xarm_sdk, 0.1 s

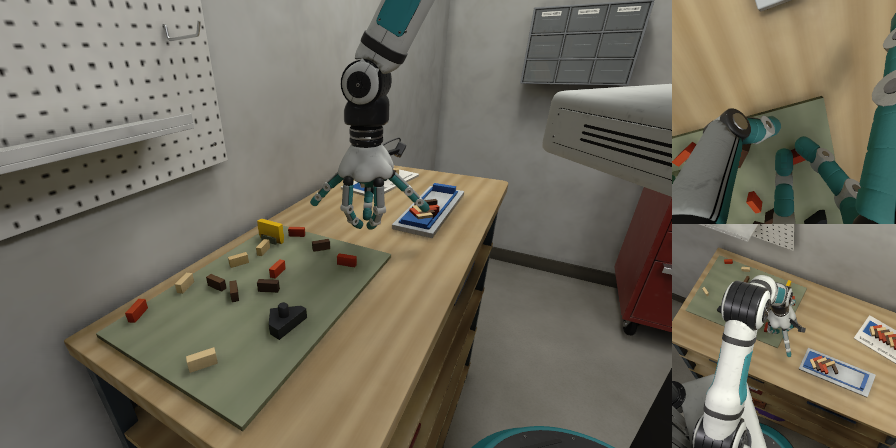R 355 409 898, 1 0 -100, -92 39 -1, 22, tips 0 -19 147, 112 -37 129, 12 15 147, -11 15 146, -113 -37 129. Base. Camera -266 585 1207, 88 -16 -45, -20 -98 -3
arm.set_servo_cartesian([355.1, 409.4, 897.9, -179.6, -0.1, -112.9])
arm.set_gripper_position(119)
arm.move_thumb(0.0, -19.0, 146.7)
arm.move_index(112.5, -36.6, 129.4)
arm.move_middle(11.5, 15.3, 146.7)
arm.move_ring(-11.1, 15.4, 146.3)
arm.move_little(-112.7, -36.7, 128.9)
base.move(0.0, 0.0, 0.0)

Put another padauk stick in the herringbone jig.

arm.set_servo_cartesian([323.7, 455.6, 888.7, -179.9, 0.3, -118.9])
arm.move_thumb(0.0, -18.8, 146.6)
arm.move_index(112.9, -36.7, 129.7)
arm.move_middle(11.5, 15.1, 146.6)
arm.move_ring(-10.9, 15.4, 146.3)
arm.move_little(-112.6, -36.7, 129.0)
base.move(-0.2, 0.2, 0.0)
